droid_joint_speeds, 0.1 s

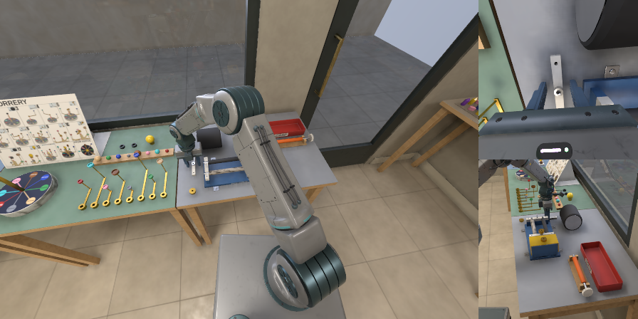R joints -28 51 19 85 -21 47 44, 505 384 12, 0 0 -100, 20 -98 0, 43. Torso joints 490. Base. Camera -1 152 694, 62 1 -79, 2 -100 0

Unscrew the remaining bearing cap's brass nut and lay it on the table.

[0.00, -0.08, 0.02, 0.04, 0.02, 0.05, 0.00, 0.61, 0.000, 0.000, 0.000, 0.00]
